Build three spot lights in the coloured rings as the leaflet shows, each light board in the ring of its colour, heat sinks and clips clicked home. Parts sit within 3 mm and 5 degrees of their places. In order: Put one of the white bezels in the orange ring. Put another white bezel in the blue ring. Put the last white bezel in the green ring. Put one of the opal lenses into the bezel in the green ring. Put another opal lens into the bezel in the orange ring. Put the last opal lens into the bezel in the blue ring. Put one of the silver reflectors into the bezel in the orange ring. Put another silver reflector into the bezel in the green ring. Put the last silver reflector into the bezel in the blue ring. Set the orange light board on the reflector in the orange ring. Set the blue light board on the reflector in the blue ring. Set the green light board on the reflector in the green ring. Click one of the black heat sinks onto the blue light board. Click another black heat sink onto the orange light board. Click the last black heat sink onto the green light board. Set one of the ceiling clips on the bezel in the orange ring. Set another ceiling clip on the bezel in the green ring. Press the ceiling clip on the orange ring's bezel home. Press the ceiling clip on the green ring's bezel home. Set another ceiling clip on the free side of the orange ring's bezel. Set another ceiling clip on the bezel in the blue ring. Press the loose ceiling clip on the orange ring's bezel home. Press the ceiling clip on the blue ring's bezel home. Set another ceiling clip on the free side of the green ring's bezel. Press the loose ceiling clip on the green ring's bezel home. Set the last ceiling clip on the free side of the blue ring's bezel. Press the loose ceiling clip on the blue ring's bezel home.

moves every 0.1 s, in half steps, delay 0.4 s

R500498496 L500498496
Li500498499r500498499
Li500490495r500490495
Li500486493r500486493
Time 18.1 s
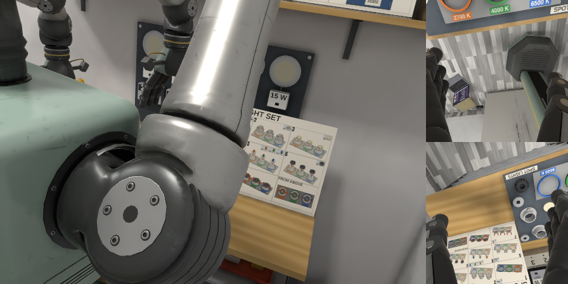C525 R483569442499600500417499556126t500425645i523574647m500574647r477574647e511490371 L404591468500600499583500444126t500576645i523426647m500426647r477426647e349493422

Li500480489r500480489
Li500485491r500485491
Li500487491r500487491
Li500491493r500491493
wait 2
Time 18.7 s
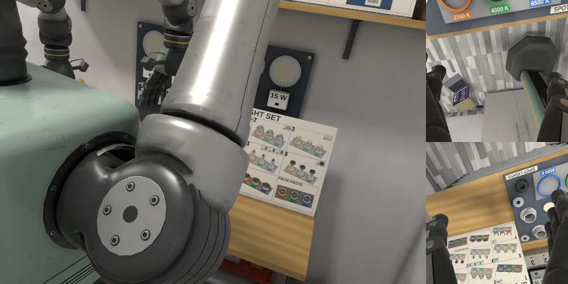C525 R483569442499600500417499556126t500425645i523574647m500574647r477574647e511490371 L404591468500600499583500444126t500576645i523409638m500426647r477409638e349493422

Ri500503499r500503499
Ri500511495r500511495
Ri500517491r500517491
Ri500521487r500521487
Ri500517489r500517489
Ri500511492r500511492
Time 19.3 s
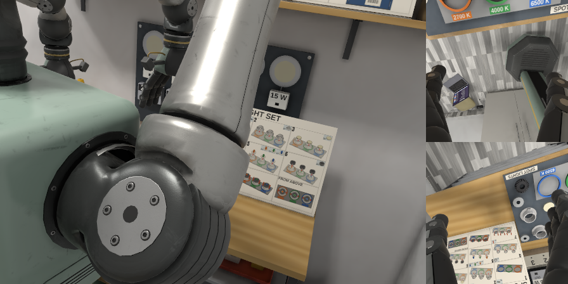C525 R483569442499600500417499556126t500425645i523575646m500574647r477575646e511490371 L404591468500600499583500444126t500576645i523398630m500426647r477398630e349493422

Ri500507494r500507494
hold
hold
R510504490500494500500t500504500m500496500 Lt500496500m500504500
R526512478500486500500t500507500m500493500 Lt500493500m500508500
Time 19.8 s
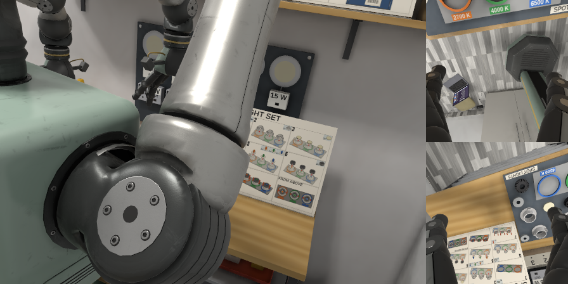C525 R483569442499600500417499556126t500424645i523599632m500574647r477599632e511490371 L404591468500600499583500444126t500576645i523398630m500426647r477398630e349493422

R546522461500478500500t500510500m500490500 Lt500490500m500510500
R561528449500468500500t500511500m500490500 Lt500490500m500510500
R571534441500462500500t500509500m500490500 Lt500491500m500510500
R575536437500458500500t500508499m500490499e569498451 Lt500492500m500510500
R577538437500456500500t500506499m500489499e563498447 L500498498t500494500m500511500
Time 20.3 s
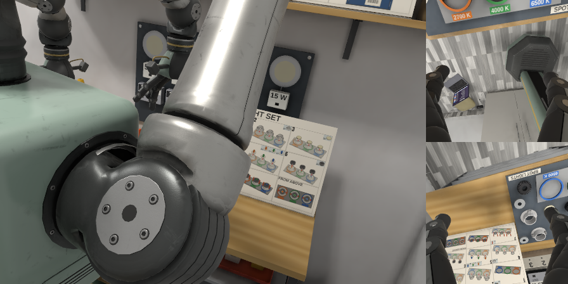C525 R486571440499600500413500550121t500429645i523602629m500568647r477602629e514490369 L404592468500600499583499444120t500570645i523398630m500432647r477398630e349493422

R575536437500458500500t500506500m500489500 Lt500494499m500511500
R575538437500458500500t500507500m500489500 Lt500494499m500511500
R577538437500458500500t500508500m500494500 Lt500493499m500504500
R579538437500458498500t500509500m500495500e545508447 Lt500492500m500505500
R577538437500458498500t500509500m500496500e543512447 Lt500491500m500504500
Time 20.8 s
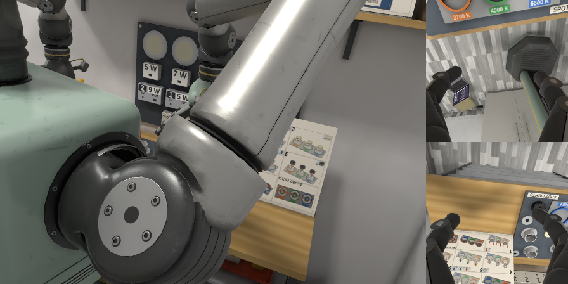C525 R506581424499600500401499514092t500442645i523602629m500552646r477602629e534490357 L404591468500600499583499444093t500558646i523398630m500448647r477398630e349493422

R575538437498458500500t500509500m500497500e555530449 Lt500491500
R577538437498458500500t500503500i500499501m500490499r500499501e567548449 Lt500496500m500510499
R579540435500458498500t500517498i500497503m500468493r500497503e563550445 Lt500483498i500502502m500531493r500502502
R577540435500458498500t500498499i500501500m500501500r500501500e557552441 Lt500501500i500499499m500499500r500499499
R577538437500458500500t500500499e549552439 Lt500501500i500499499r500499499
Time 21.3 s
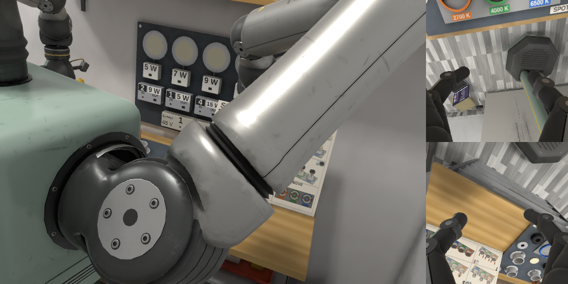C525 R527592407499600500404500473072t500452645i523602629m500542646r477602629e549492341 L404591468500600499583499444073t500548645i523398630m500457647r477398630e349493422

R577538437498456500500t500502500m500512503 Lt500498500m500489502
R571536439498458498500t500501501m500506501 Lt500499500m500495500
R565532445500462498500t500499500m500504500 Lt500501500m500497500
R551526457500470498500e521540454 Lt500502500m500496500
R540520468500478498500t500498500e518538468
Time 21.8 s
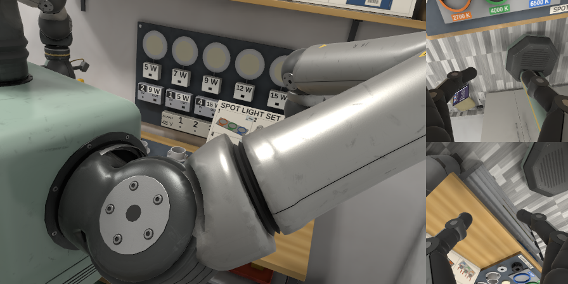C525 R548604390499600500422499438061t500458644i523603629m500536646r477603629e566506324 L404591468500600499583499444062t500543645i523398630m500463647r477398630e348493422

R524512480500488500500
R508502490
R500498496500498498500
hold
hold
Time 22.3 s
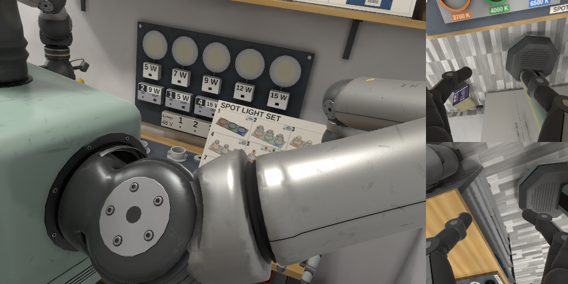C525 R562611379500600500442500418065t500458645i523603629m500541646r477603629e572517310 L404591467500600499583500444065t500542645i523399630m500460646r477399630e349494422

hold
hold
R498498498 L498498496
hold
hold
hold
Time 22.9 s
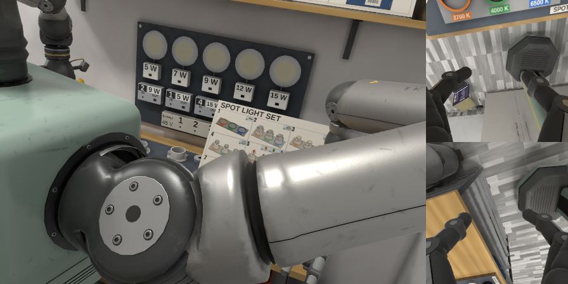C525 R564612378500600500444500417066t500457645i523603629m500541646r477603629e573517308 L404591468500600499583500444065t500542645i523399630m500459646r477399630e349493422

hold
L498498498500498500500
L494498498500496498500
L490498500500492496500
L486500500500488496500
L484500500500486496500
L484502500500484494500e480510490
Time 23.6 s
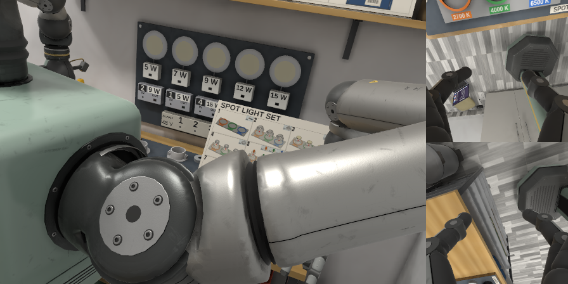C525 R563612378500600500444500417066t500457645i523603629m500541646r477603629e573517308 L404591467500600499583500445065t500542645i523399630m500459646r477399630e348493422

L482504500500482492500e476514488
L480504500500478490500e470520488
L478506500498476490500
L478510498496476490500
L480514498496474488500
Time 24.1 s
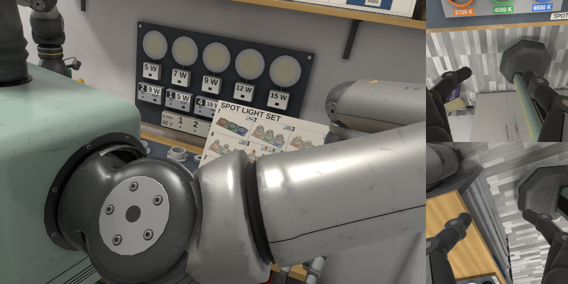C525 R563612378500600500444500417066t500457645i523603629m500541646r477603629e573517308 L401592468504600499589496455065t500542645i523399630m500459646r477399630e343496420

R500498498 L484516496494472486500
L488518494492472486500
L492522492492472486500e466548494
L498526492490472484500e466556498
L504528490488472484500e470558502
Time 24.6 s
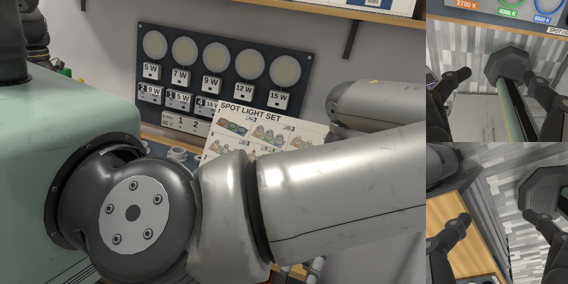C525 R563612378500600500444500417066t500457645i523603629m500541646r477603629e573517308 L396594468515599499596485476065t500542645i523399630m500459646r477399630e334504416

L512530490486472486500e474560506
L520532488484474484500e478564510
L526532486484476484500e482562510
L534532484484478486500e490564518
L542532481482480488500e496568526
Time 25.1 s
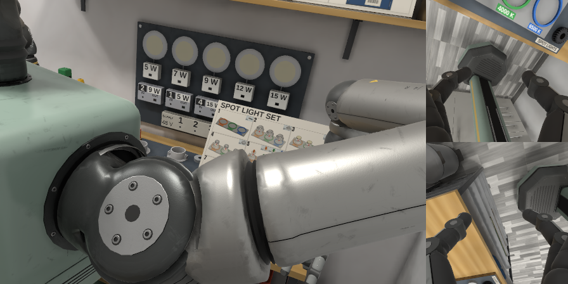C525 R563612378500600501444500417066t500457645i523603629m500541646r477603629e573517308 L395600467528596496596472502065t500542645i523399630m500459646r477399630e324518414

L550528481480484488500e498568530
L556526481480486488500e508562534
L560524481480486492500e512552538
L560520479480488494500e520546540
L562518477480492496500e529544546
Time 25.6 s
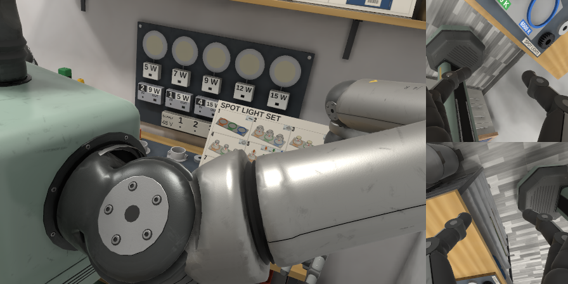C525 R563612378500600500444500417066t500457645i523603629m500541646r477603629e573517308 L402609464543590489588461529065t500542645i523399630m500459646r477399630e320535418

L562514477482494500500e535536548
L562510477484494502500e537528550
L560508475486496506500e539524548
Re500500500 L554506477488496508500e545510549
L550504479490496510500e545498545
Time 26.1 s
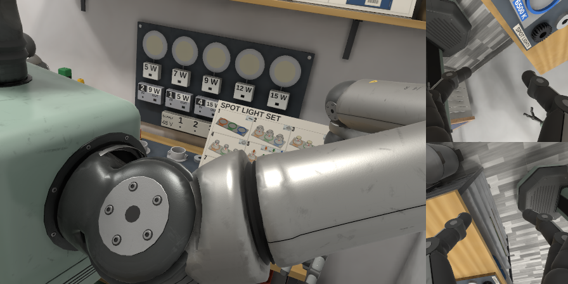C525 R563612378500600500444500417066t500457645i523603629m500541646r477603629e573517308 L420617458552582477579463548065t500542645i523399630m500459646r477399630e324549428

L546502481492496514500e551486545
L538502486494496516500e549480545
L530500490496496516500e548476537
L522500492500496518500e544472535
L514498498502494520500e548462529
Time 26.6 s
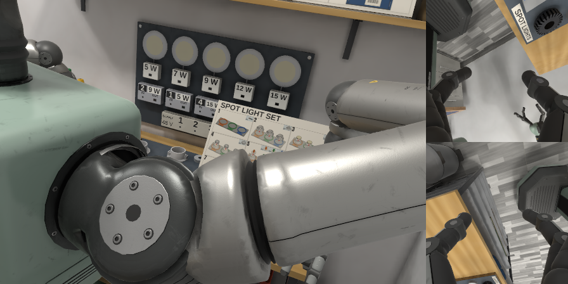C525 R563612378500600500444500417066t500457645i523603629m500541646r477603629e573517308 L436619452548582469579475556065t500542645i523399630m500459646r477399630e334553440

L508496502504492520500e542456523
L502494506506490520500e538456518
L498494510508490520500e538454516
L492494516508490520500e534450512
L488492520510488518500e534450506
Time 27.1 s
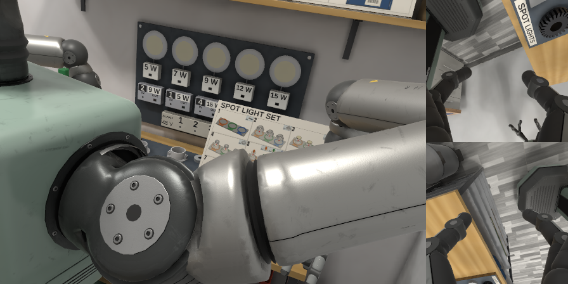C525 R563612378500600500444501417066t500457645i523603629m500541646r477603629e573517308 L443620450535588469579490560065t500542645i523399630m500459646r477399630e347546450

L486490522510488518500e530452504
L482488522510488518500e528456502
L480486522512486516500e526458498
L480484522512486514500e522456494
L480484522512488512500e520458492
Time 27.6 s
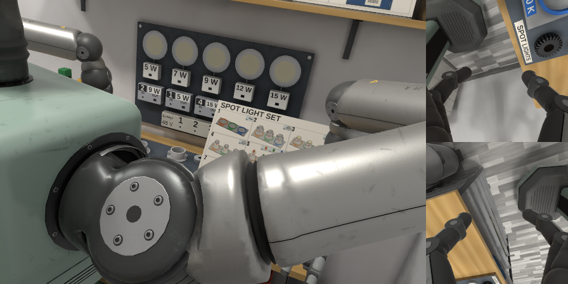C525 R564612378500600500444500417066t500457645i523603629m500541646r477603629e573517308 L442619455520595478574500568065t500542645i523399630m500459646r477399630e356533453

L480486522510490510500e518464492
L482486520510490510500e516470494
L484486516508490508500e514470492
L484488514508492508500e510472492
L486488512506492506500e510484496
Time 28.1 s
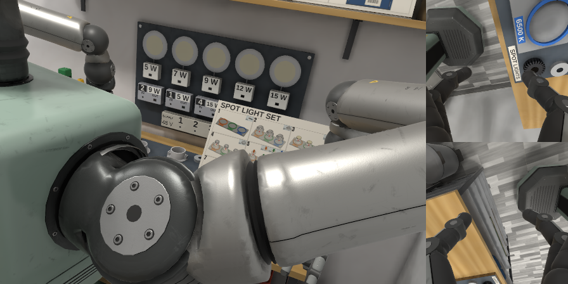C525 R564612378500600500444500417066t500457645i523603629m500541646r477603629e573517308 L436615462508599490565502576065t500542645i523399630m500459646r477399630e361521452

L490490508504494504500e508488498
L492494504504496502500e508490498
hold
hold
hold
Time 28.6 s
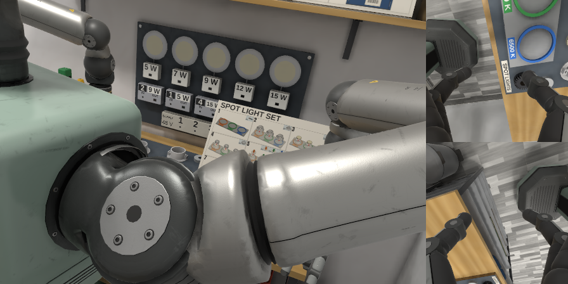C525 R564612378500600500444500417066t500457645i523603629m500541646r477603629e573517308 L432612467501600498557501582065t500542645i523399630m500459646r477399630e363514450

B502504502
B505512505
L496500502 B510522509
B514532513
B518541517
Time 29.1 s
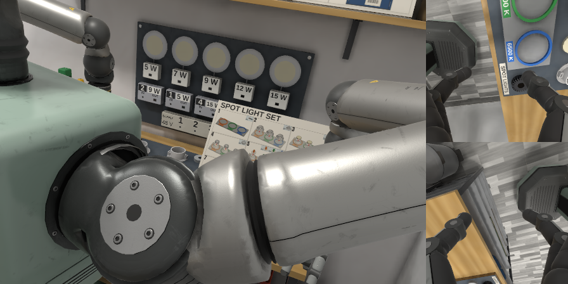C525 R564612378500600500444500417066t500457645i523603629m500541646r477603629e573517308 L431612468500600500556500583065t500542645i523399630m500459646r477399630e363513449

B521547519
B523553522
B524556523
B525560525
B526561525
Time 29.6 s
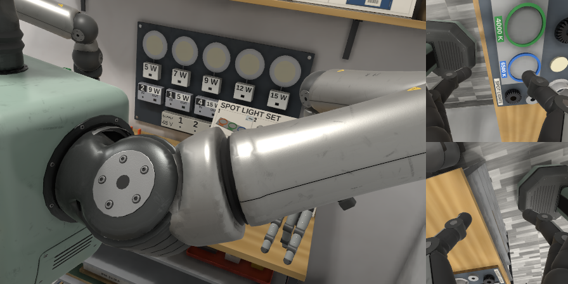C525 R554612395500600501447500415066t500457645i523603629m500541646r477603629e565517327 L418612480500600500553500585065t500542645i523399630m500459646r477399630e351513459

B526560525
B524557523
B522553522
B520546519
B518540517
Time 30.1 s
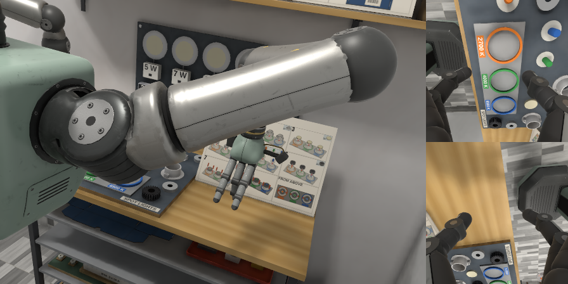C525 R531612430500600501454500411066t500457645i523603629m500541646r477603629e546517367 L389611503500600500546500589065t500542645i523399630m500459646r477399630e320513479

B514531513
B510523510
B506513505
hold
hold
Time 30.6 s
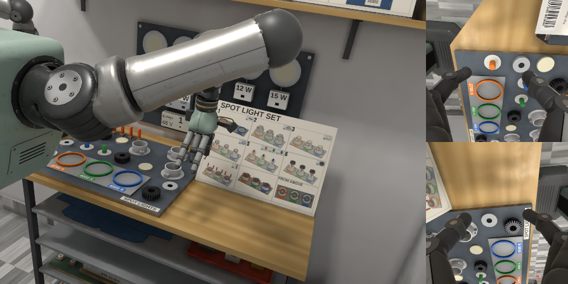C525 R504611465500600500462500407066t500457645i523603629m500541646r477603629e526517400 L356612526501600500538500592065t500542645i523399630m500459646r477399630e292513494

hold
hold
hold
hold
hold
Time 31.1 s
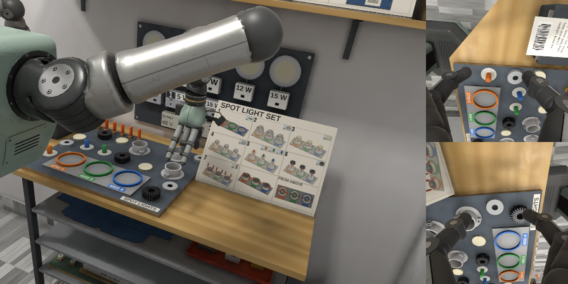C525 R496612474500600500464500407066t500457645i523603629m500541646r477603629e521517408 L347612531500600500536500593065t500542645i523399630m500459646r477399630e285513498

hold
hold
E495500
E474500
E442500
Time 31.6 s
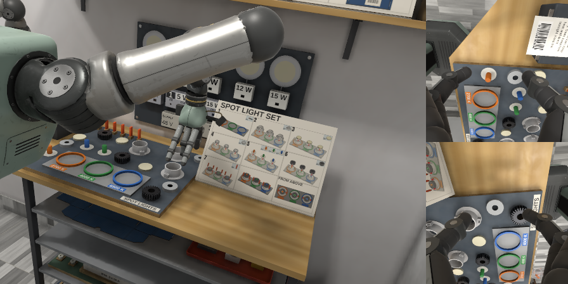C525 R496612474500600500464500407066t500457645i523603629m500541646r477603629e521517408 L346612532500600500536500593065t500542645i523399630m500459646r477399630e285513498

E412500
E397500
E401500
E425500
hold
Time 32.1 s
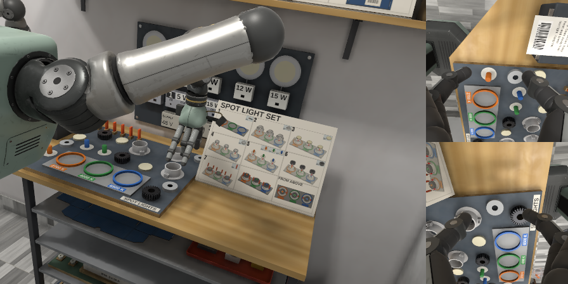C525 R496612474500600501464500407066t500457645i523603629m500541646r477603629e521517408 L347612531500600500536500593065t500542645i523399630m500459646r477399630e285513498

hold
hold
hold
hold
hold
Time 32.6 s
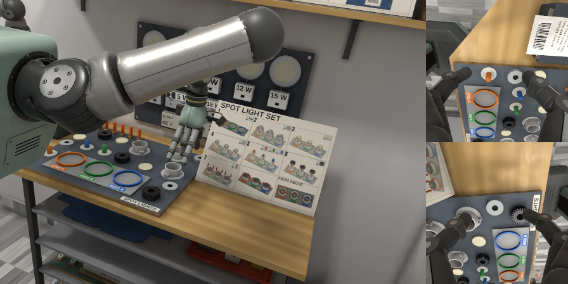C525 R496612474500600500464500407066t500457645i523603629m500541646r477603629e521517408 L347612531500600500536500593065t500542645i523399630m500459646r477399630e285513498

hold
R494490511500492500500 L515490499500504500500e512502510
R485484527500484500500 L535484502500508500500e525502520
R475498552500472500500 L560488505500514500500
R468520572500460500500 L582496507500518500500
R462538581500454500500e472516596 L598502510500522500500
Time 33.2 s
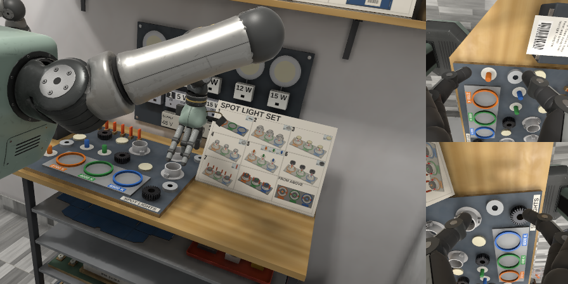C525 R496612474500600500465500406066t500457645i523603629m500541646r477603629e521517408 L347611531500600500536500593065t500542645i523399630m500459646r477399630e285513498

R462552579500454500500e473532598 L604506509500524500500e592506544
R465564571500460500500e478548588 L604510508500522500500
R469570563501464502500e475552580 L601512506500522500500
R475574546501472502500e479552564 L603514506501524497500
R484568530502482499500e489554545 L601516506501524497500
